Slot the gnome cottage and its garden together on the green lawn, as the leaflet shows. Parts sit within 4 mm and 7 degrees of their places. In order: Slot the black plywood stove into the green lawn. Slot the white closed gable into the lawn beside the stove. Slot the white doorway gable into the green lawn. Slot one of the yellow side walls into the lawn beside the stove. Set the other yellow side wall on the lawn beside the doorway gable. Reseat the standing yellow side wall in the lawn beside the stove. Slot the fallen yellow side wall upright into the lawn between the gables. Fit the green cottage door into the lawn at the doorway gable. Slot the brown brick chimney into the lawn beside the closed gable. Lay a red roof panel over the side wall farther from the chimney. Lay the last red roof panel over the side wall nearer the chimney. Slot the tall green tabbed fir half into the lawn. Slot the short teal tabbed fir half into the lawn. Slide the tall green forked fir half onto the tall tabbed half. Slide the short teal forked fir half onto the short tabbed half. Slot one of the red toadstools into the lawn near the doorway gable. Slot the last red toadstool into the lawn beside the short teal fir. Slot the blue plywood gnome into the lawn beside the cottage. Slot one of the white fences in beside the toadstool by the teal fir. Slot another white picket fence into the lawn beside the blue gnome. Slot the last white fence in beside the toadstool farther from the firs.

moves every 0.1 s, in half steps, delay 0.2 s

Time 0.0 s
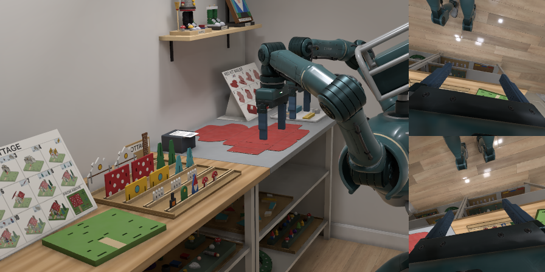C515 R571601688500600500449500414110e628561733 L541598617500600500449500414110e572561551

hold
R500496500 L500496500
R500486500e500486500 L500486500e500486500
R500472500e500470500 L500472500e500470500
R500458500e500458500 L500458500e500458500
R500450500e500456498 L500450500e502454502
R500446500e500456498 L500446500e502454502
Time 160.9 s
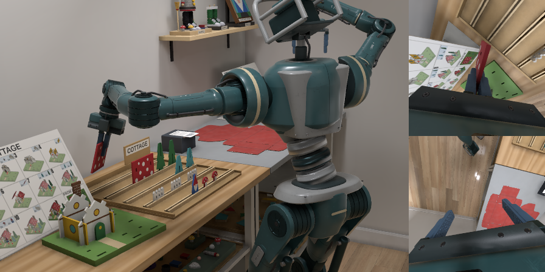C515 R598566799500600500400499507110e659545774 L405627677472595487596528495006e455579617

L480478413496468522500e535494456
L480484413494468521500
L481492411494468521500
L481498407493468523500
L483506409495470524500
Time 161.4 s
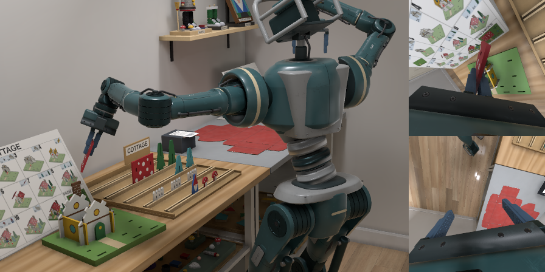C515 R598566799500600500400499507110e659545774 L400621654459587473586546520006e464576606

L483514411496470522500
L484520413496468522500e527492479
L486526414496468522500e524498480
L490536417495468524500e517500487
L491542423495468524500
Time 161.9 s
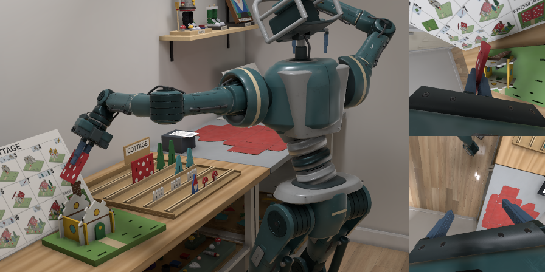C515 R598566799499600500400499507110e659545774 L396623633453578458569562538006e471573600

L495554430496470520500
L502566437497474518500
L510570459497482514500
L516560491498490508500
L515542507e488512508
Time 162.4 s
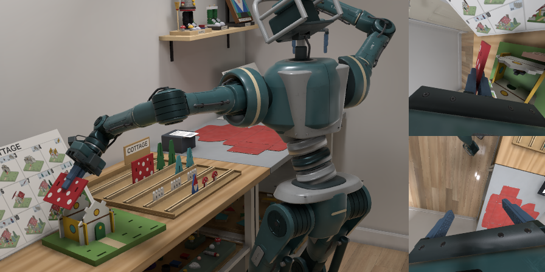C515 R598566799500600501400499507110e659545774 L395638612453566441541575551006e472573599

L509520508
hold
hold
hold
hold
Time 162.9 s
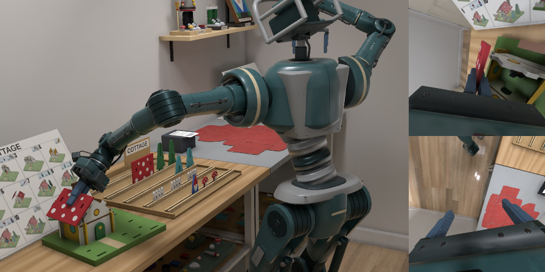C515 R598566799500600501400499507110e659545774 L397645612454564439538577552006e470575601

hold
L498498500
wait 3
L505504505
L509510508
L509512508
L505510507
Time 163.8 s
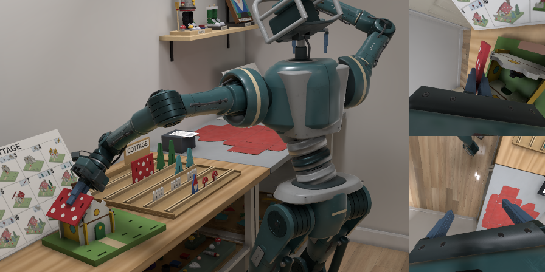C515 R598566799500600501400499507110e659545774 L398646613454564439538576552006e470575601

L503506505
L504504503
L504504503
hold
hold
